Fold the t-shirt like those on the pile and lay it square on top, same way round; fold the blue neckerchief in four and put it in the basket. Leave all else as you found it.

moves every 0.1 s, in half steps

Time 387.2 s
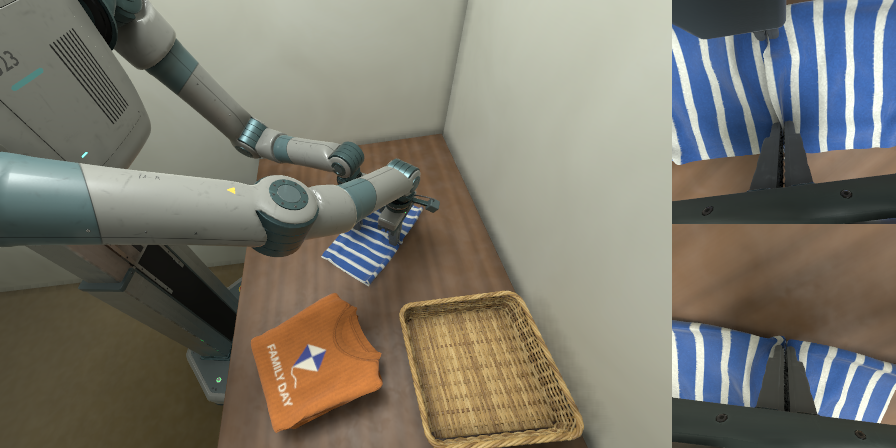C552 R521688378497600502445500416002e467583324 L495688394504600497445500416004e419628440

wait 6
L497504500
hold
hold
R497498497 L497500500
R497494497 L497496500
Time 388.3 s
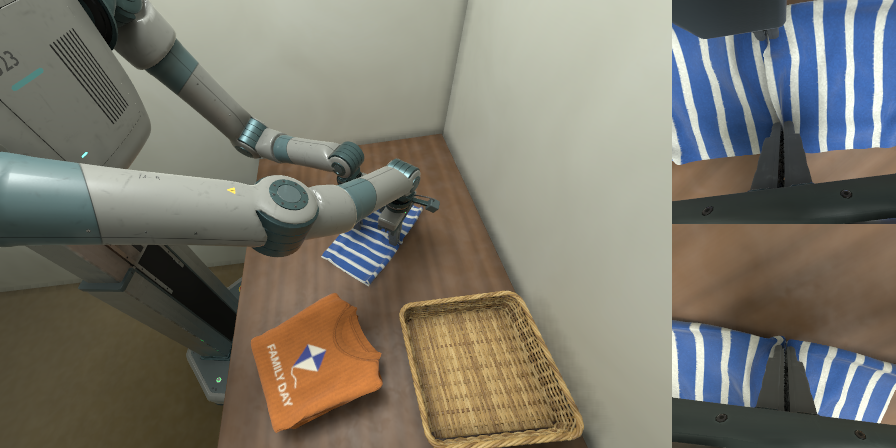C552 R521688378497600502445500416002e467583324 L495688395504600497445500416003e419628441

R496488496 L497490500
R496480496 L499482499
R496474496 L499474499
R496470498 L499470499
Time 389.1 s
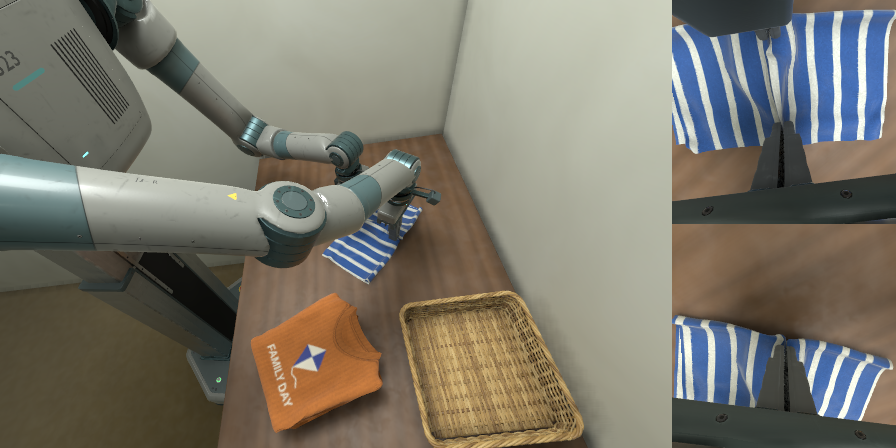C552 R520680378497600502445500416002e471580316 L495680395504600497445500416003e421627441

R496446496 L496446498497500503500
R496446498497500503500 L497448497497500503500
R497454497497500503500 L497456497497500503500
R497464497 L497464497
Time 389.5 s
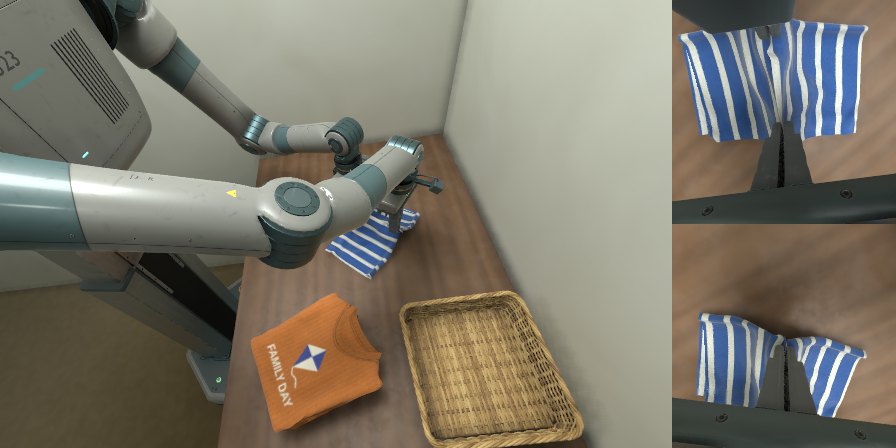C552 R520672377496600500445498416002e474575314 L494672395503600495445497416003e423627442

R497478497 L497478497499500501500
R497488497 L497488497
hold
hold
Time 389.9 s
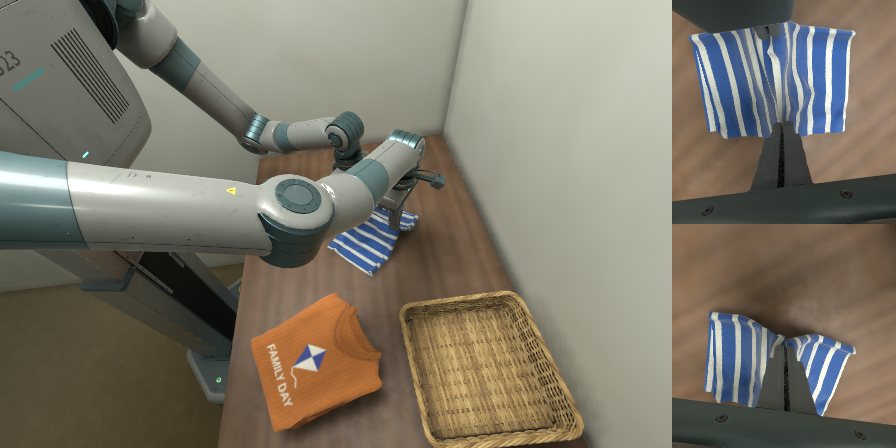C552 R520669377495600499445497416002e475574313 L494669394502600494445496416003e424626442

hold
R497486497497500500500 L499488499499500501500
R496474496496502501500 L497476497e515490513
R496458496494502503500 L496460496496502501500e526482528
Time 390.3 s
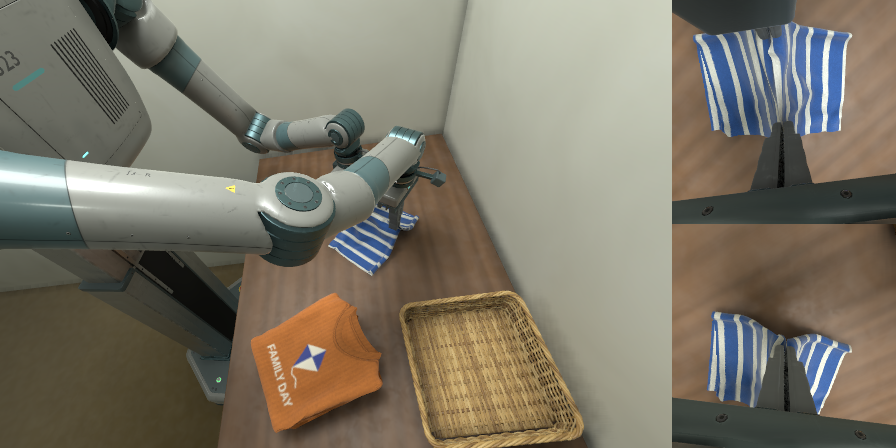C552 R520667377495600498445495417002e475573313 L494667394502600493445496416003e424626442

R493452493494502506500 L493450496493502501500e533476538
R495444491494502506500 L494442494490502504500e539472541
R493440490493502504500 L494440494490502504500e541468541
R493438490493502504500 L494440494491502505500e543466539
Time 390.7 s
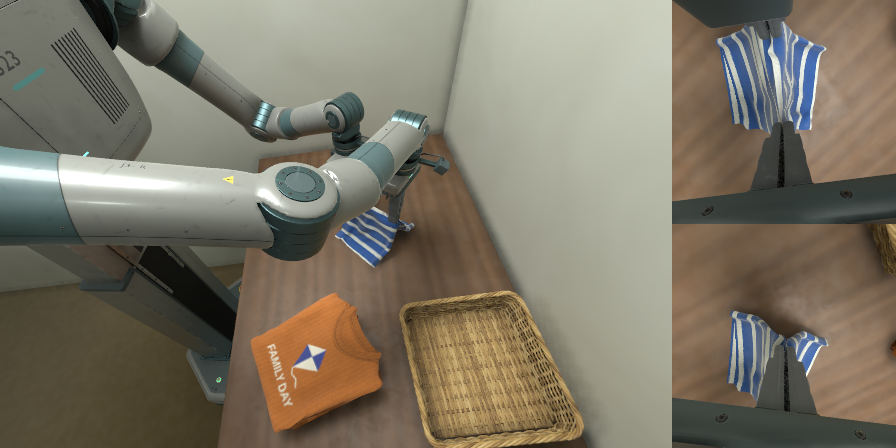C552 R519657376492600494444491418002e477568312 L494657394500599488445491417003e430622449

R493440490493502504500 L494442494493504504500e543464536
R492444491494504506500 L494444494e542464535
R493448490 L494448494496504504500e542462535
R492448488496504504500 L493448493496504504500e543460534
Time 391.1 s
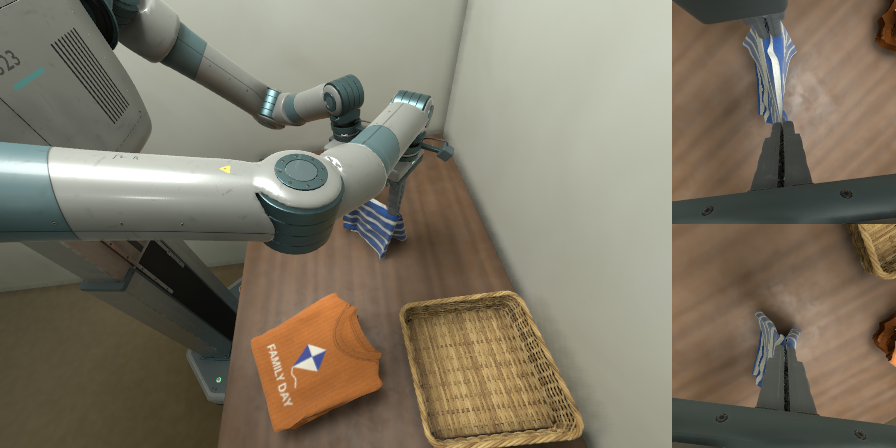C552 R519648375490599491443487419002e479563311 L493648393498599486443487419003e437616456

R492448488 L496448493496504504500e543458534
R492448491497504503500 L495448491494504503500e542458532
R490450490496504501500 L493450493e540456531
R490454490496504501500 L493454493497502503500e539454529
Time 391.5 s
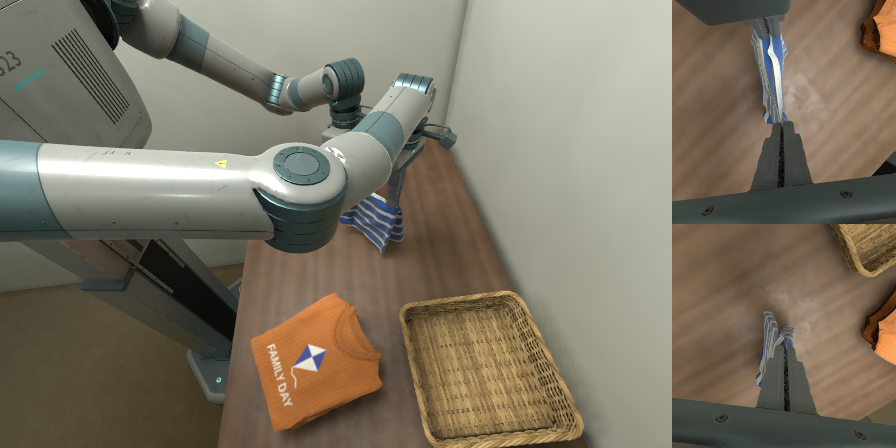C552 R518640373488599489441485421002e481559309 L493640392497599483442484420003e443608462

R493458490497502503500 L494458494497502503500e537454528
R495468491497502503500 L494466494497504503500e531460523
R496474493 L496474496e524470519
Le514482509
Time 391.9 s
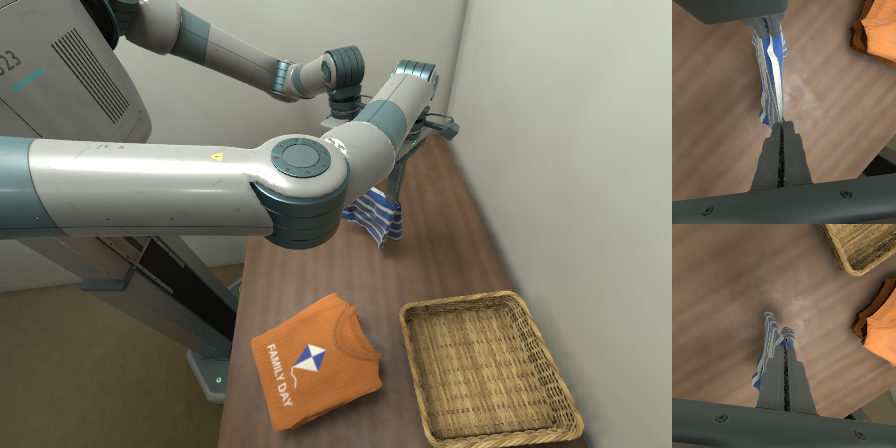C552 R517634372487598488440482422002e482555308 L492634391495598482441483421003e449601466

hold
R496496498
hold
R496498498
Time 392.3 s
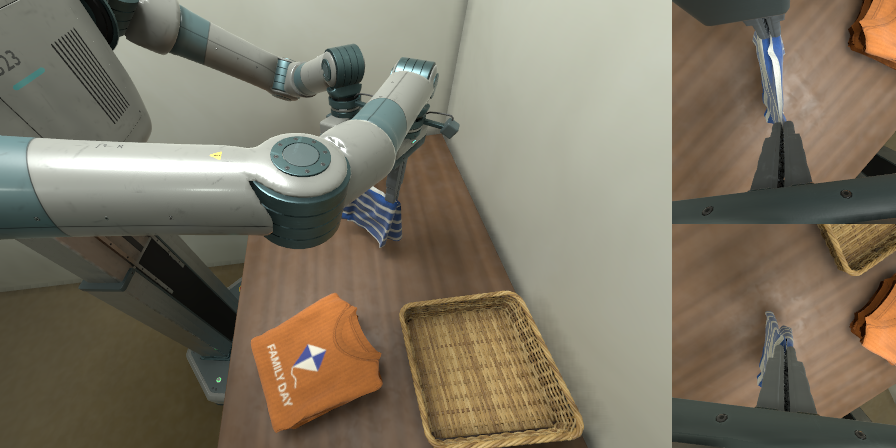C552 R517634372487598488440482422002e482555308 L492634391495598482441483421003e449601467

hold
hold
hold
R497498497
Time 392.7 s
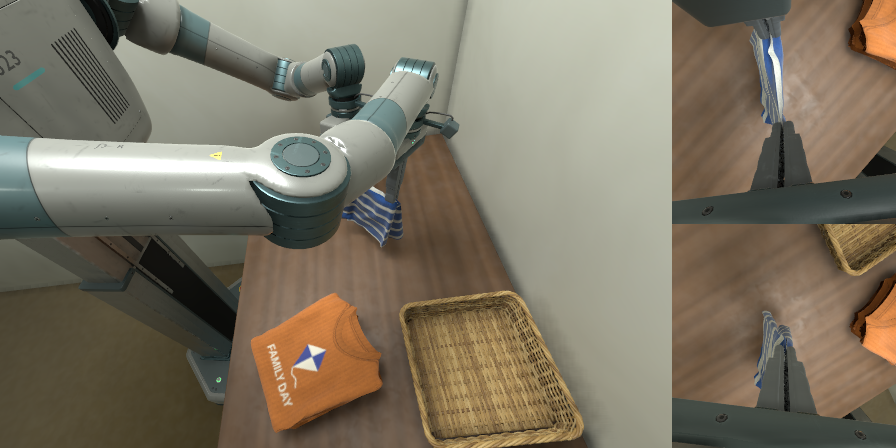C552 R517634372487598488440482422002e482555308 L492634391495598482441483421003e449601467

hold
hold
hold
hold
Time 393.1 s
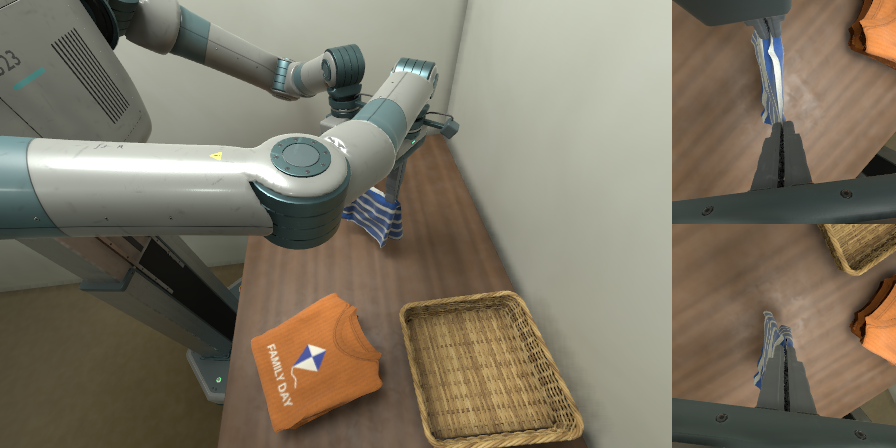C552 R517634372487598488440482422002e482555308 L492634391495598482441483421003e449601467

hold
hold
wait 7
B500503491
B501507475
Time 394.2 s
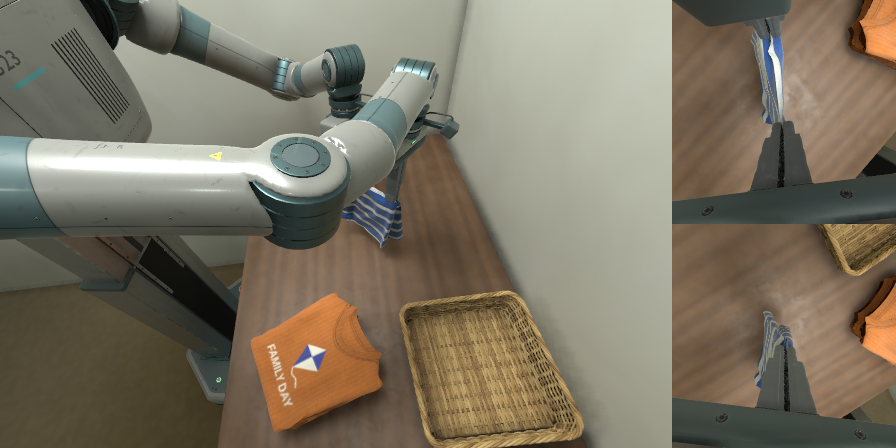C552 R517634371487598488440482422002e482555307 L492634391495598482440483422003e450601466

B502512456
B503516443
B503518437
B503517439
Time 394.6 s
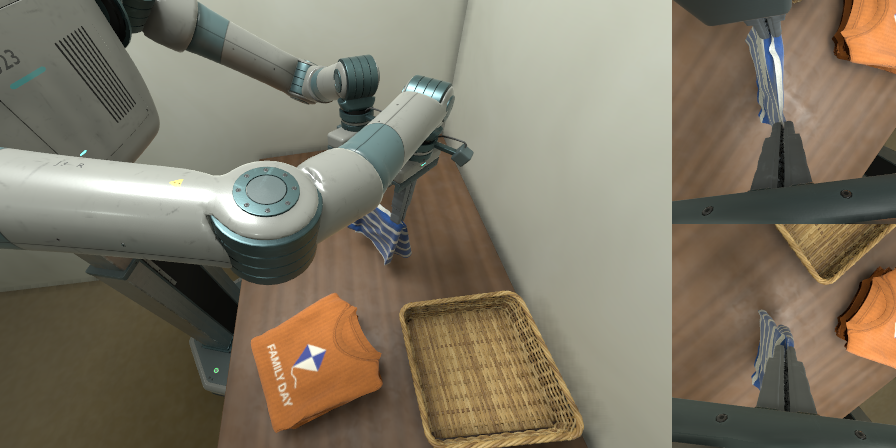C552 R519634354485598490429482432002e474555296 L497634377492598483429483432003e467601458

B503514449
B502509464
L496496498 B501504483
hold
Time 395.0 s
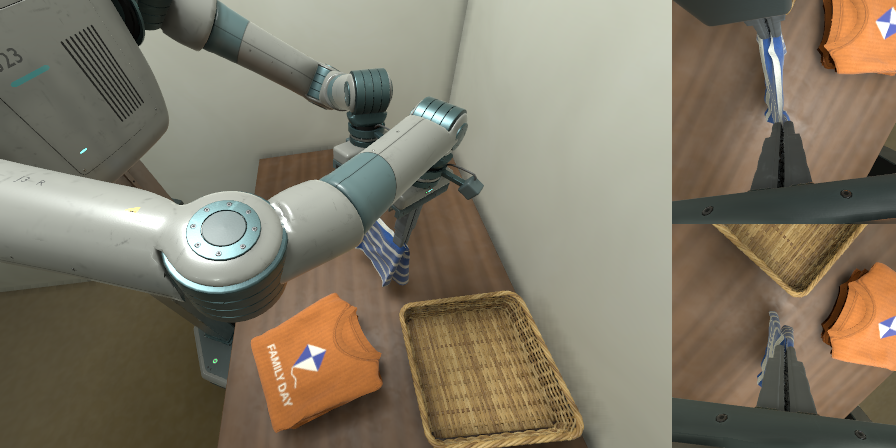C552 R518634341484598492422482440002e467555288 L499634366490598484422483440003e478601450

hold
hold
hold
hold
